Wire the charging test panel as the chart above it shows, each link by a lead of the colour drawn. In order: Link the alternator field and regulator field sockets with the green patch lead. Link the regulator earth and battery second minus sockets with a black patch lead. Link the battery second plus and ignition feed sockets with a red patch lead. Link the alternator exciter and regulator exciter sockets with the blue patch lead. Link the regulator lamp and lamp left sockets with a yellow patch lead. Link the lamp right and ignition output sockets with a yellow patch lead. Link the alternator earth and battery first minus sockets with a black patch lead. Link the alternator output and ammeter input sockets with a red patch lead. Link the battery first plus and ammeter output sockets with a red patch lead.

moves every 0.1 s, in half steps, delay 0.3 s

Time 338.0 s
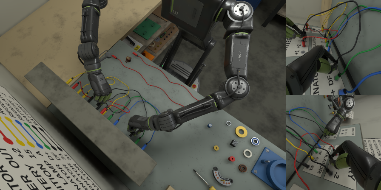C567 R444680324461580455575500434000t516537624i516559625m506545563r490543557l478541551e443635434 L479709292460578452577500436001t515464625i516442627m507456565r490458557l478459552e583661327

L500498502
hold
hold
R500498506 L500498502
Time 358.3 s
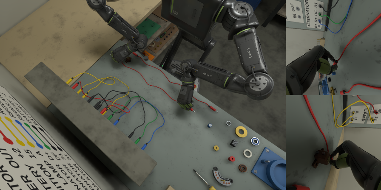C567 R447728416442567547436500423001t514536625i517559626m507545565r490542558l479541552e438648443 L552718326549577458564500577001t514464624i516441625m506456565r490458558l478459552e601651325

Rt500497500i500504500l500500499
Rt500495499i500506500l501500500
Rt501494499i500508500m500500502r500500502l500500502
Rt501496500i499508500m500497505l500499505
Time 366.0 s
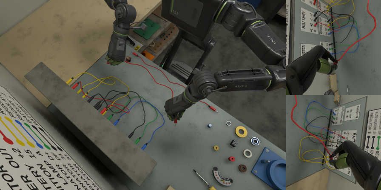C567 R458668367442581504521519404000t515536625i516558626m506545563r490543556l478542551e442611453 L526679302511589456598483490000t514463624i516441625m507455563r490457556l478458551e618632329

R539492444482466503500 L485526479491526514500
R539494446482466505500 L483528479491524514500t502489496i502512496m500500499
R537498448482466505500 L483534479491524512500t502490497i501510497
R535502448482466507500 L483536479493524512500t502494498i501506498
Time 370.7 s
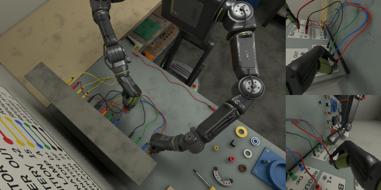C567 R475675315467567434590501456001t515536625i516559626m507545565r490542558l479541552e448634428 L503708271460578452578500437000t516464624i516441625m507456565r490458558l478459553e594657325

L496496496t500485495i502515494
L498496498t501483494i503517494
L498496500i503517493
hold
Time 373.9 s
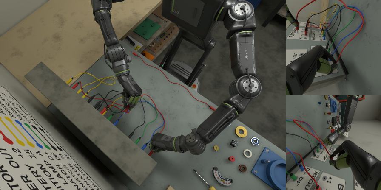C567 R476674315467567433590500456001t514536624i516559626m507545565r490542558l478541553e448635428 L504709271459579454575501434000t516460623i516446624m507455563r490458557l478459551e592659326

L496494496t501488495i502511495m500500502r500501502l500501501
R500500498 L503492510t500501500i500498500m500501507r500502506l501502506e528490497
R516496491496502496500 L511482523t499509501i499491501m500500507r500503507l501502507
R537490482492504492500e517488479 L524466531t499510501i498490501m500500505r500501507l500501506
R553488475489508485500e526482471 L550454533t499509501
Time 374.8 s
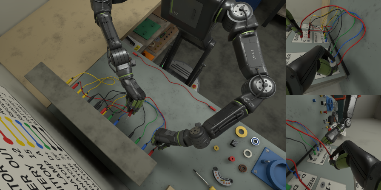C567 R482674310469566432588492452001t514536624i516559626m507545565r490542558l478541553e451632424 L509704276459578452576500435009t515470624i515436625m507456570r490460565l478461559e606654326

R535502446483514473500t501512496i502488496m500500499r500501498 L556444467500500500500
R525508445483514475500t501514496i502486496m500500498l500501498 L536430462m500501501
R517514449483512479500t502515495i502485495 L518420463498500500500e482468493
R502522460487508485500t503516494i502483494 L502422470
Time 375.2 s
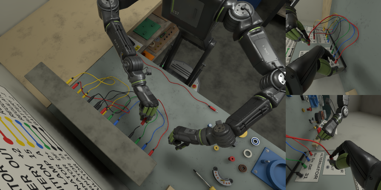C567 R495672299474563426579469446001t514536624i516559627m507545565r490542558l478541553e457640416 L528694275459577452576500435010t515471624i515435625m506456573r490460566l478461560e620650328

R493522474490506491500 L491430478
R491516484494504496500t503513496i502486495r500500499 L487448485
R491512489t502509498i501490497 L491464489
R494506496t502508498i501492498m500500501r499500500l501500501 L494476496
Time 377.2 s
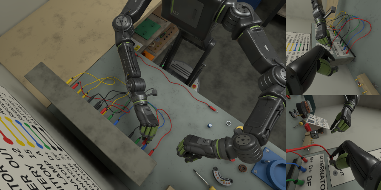C567 R495681282478557421567449445001t514536624i516559627m507545565r490543558l478541552e471655407 L531670263458577451576500435010t515471625i515435625m506457574r490460566l478461560e612641326

hold
hold
hold
hold
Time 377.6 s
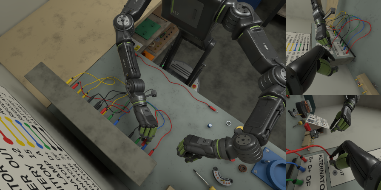C567 R494680281478557421567449445001t514536624i516559627m507545565r490543558l478541552e472652406 L531670263458577451576500435010t515471625i515435625m506457574r490460566l478461560e612641326

hold
R502498508
hold
hold
hold
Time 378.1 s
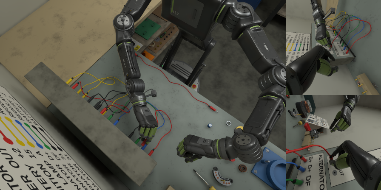C567 R494680281478557421567449445001t514536624i516559627m507545565r490543558l478541552e472652406 L531670263458577451576500435010t515471625i515435625m506457574r490460566l478461560e612641326

hold
R500498504500502500500t503510497i501491497m500499500
R500496502502504500500t503511497i502490497
R498498502m500500499r500500499l501501499
R494498502
R492498502m500501498l500501499
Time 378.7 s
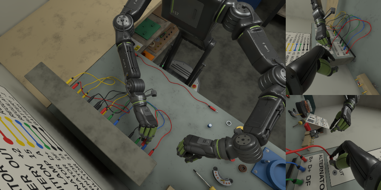C567 R494680281478557421566449445001t514536624i516559626m507545565r490543558l478541552e472653406 L531670263458577451576500435010t515471625i515435625m506457574r490460566l478461560e612641326

R492498502t501513496i501487496r500500499
R492498502t501514495i501486495
R492498502t501516494i502484494
R492500502t502518494i503482494
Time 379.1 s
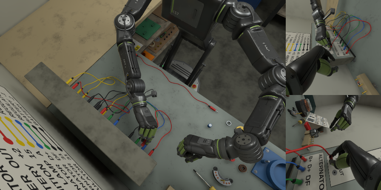C567 R493680281477558422566450444000t516536624i517559627m507545564r490543557l479542552e473651405 L531669263458577451576500435010t515471625i515435625m506457574r490460566l478461560e612641326

Rt502519493i503481493
Rt502520492i503480492
hold
Rt503519493r499501499
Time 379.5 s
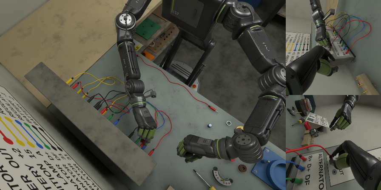C567 R493680280477558422566450444000t515537624i516558626m507545563r490543557l478542551e474650404 L531670263458577451576500435010t515471625i515435625m506457574r490460566l478461560e612641326

hold
hold
R498498508500502498500t501510497i501490497
R500498508502500498500t499500500i499500500r501500500
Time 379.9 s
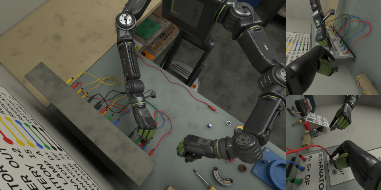C567 R492680280477558422566450444000t515537624i516558626m507545563r490543556l478542551e474650404 L531670263458577451576500435010t515471625i515435625m506457574r490460566l478461560e612641326

R505500512502500498500t500498500i500502500
R511500517t501496500i500504500
R521504527i500503499
R526500531t501501500i501495499m499498511r500497510l501497508
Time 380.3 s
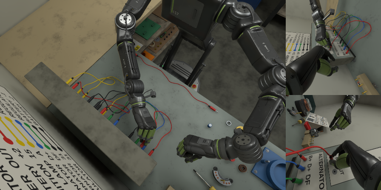C567 R492680280477559422565450443002t514536625i515560627m507545563r490543556l478542551e474649404 L531670263458577451576500435010t515471625i515435625m506457574r490460566l478461560e612641326

R515496523t501508498i502489497m500498510r500497509
R504496508t502518495i503480494m500499505r499499505l501499504
R498498500t500505499i500496499m500501502r499500502l500500502
R498498500t500509497i501491497m500500499r500500499l500501499
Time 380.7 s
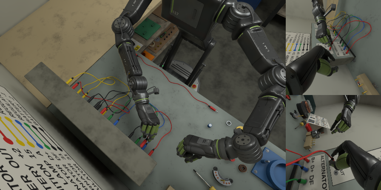C567 R496681285478559422565450443002t515534624i516560626m506543569r491541562l479539556e470659408 L530670263458577451576500435010t515471625i515435625m506457574r490460566l478461560e612641326

R488500497t500510496i501490496m500500497r500500497l500500497
R480500493l501500497
R475502489i502490496m500500497r500500497l501501498
R469500486t501512496i502489496m500500497r500500497l501501498
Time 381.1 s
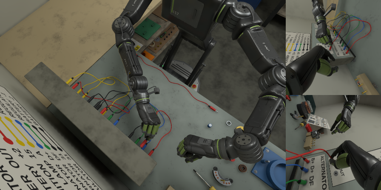C567 R497681284478559422565450443000t516539624i516555625m506543572r490541564l479540558e470659408 L531669263458577451576500435010t515471625i515435625m506457574r490460566l478461560e612641326

R465498488t501515495i502486495m500500497l500500498
R463500488t501519493i503483492m500500497r500501497l500500498
Rm500500497l500500498
Rt501517494i503486494r500501498l500501498
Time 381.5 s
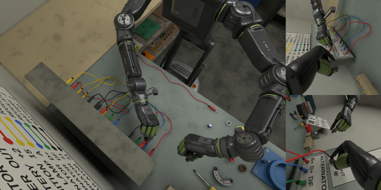C567 R495681283479559422566449444000t516538623i517554624m506544568r490541560l479540554e472652406 L531669264458577451576500435010t515471625i515435625m506457574r490460566l478461560e612641326

Rt501516494m500501498r500501498
R470502492l500501499
Rm500501499r499501499l500501499
hold
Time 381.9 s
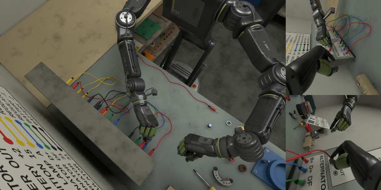C567 R494681282480559422566449444000t517538623i518553624m507544564r490542557l478541552e473649405 L531669264458577451576500435010t515471625i515435625m506457574r490460566l478461560e611641326

R476504495t499515495i500486494
R490504503t499510497i499491496m500500502r500500502l500499501
R507500512t498499499i498501499m500499507r500499504l501499503 L496500502
R517486523502506500500t498492501i497510501m500500508r500499506l501498507 L497496526500498500500
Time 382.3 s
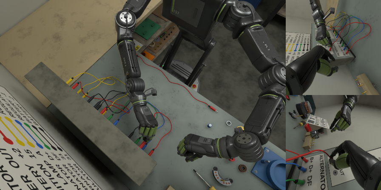C567 R494681282479559422566449444000t518538623i519553624m507545563r490543556l478542551e473649405 L531669263458577451576500435010t515471625i515435625m506457574r490460566l478461560e611641326

R522466533506508498500t499490501i498511501m500499508r500499504l501499504 L499492552500492500500
R528450547514506493500i498509501e477490515 L504488572500484498500
R525450557523504485500i499503500m500500502r500500502l500500502e467446512 L504488580500478498500
R511464555529496483500t500499500m500500501e467428512 L498490570502478498500
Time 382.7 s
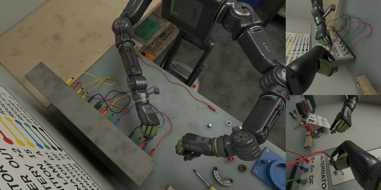C567 R496680285477561424563450441003t515534624i516559625m507544570r490541561l479540556e470659408 L529670266459577451577500436010t515471625i515435625m506457574r490460566l478461560e613641326

R498482548531486484500i500499500r500500502e473434511 L495496552504482498500
R488488539531480484500t500501500r500500502l500500501e484460509 L496500538504484496500
R486488535529478483500e492484508 L498498534504484496500
R490486538527476485500r500499501 L500496532504486496500
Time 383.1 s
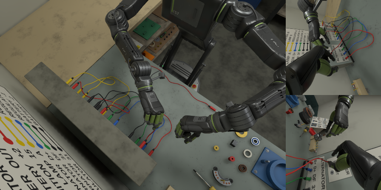C567 R500671296483575436559456433010t515529624i515565625m507544574r490541564l478540558e464652411 L530668281468578446586500449010t515471625i515435625m506457574r490460566l478461560e626640331

R488488541529476487500l501499501 L502496534504486496500
R486492547531476490500r500499501 L502498536504484496500
R483494553530480494500 L502498538504482494500
R477494565532488502500 L502502542507478490500
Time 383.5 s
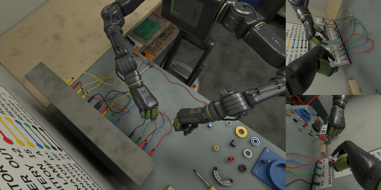C567 R498670304501588453566464434009t515530624i515564625m507543574r490541565l478540559e460646414 L530668287477581446591499459010t515471625i515435625m506457574r490460566l478461560e629638332

R470496575531500512500 L502502546507474490500
R472500571523514517500e464464538 L504502542504476492500
R477502561513526521500e462460544 L504502534504480492500
R483504551507530522500e470466536 L505502528504484494500
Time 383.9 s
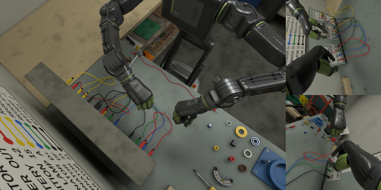C567 R494669317507597475573478436009t515530624i515564625m507543574r490540566l479539560e459644414 L531669296489584447596495473010t515471625i515435625m506457574r490460566l478461560e630637333

R486502543505532520500e481470527 L505504522502486496500
R486502537503532520500e487470523 L505506518500488496500
R488504535501532518500 L503504518500488496500
R488502535499534518500 L503500516500488498500
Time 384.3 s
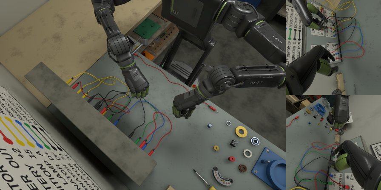C567 R488670330488598485562495421009t515530624i515564625m507543574r490540566l479539560e451636423 L532670303501586449599492487010t515471625i515435625m506457574r490460566l478461560e628635332

R488502533499534518500 L503502516500490498500
R488502531499534518500 L505504516500492496500e496488500
R488504531499536516500 L505504516498490496500e494492498
R490506532497536516500 L503502516498490498500e496496498
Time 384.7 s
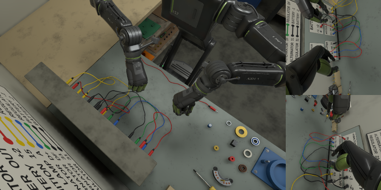C567 R485671338471595491540503408009t515530624i515564625m507543574r490540566l479539560e448629428 L533672306507586450599489496010t515471625i515435625m506457574r490460566l478461560e628635332

R488504531497534516500 L503504514500490498500e494496498
R488506533499534516500 L505504514498490498500e494500498
R488504533499536514500 L505504516498490500500
R486506533497536514500 L505506516498490500500
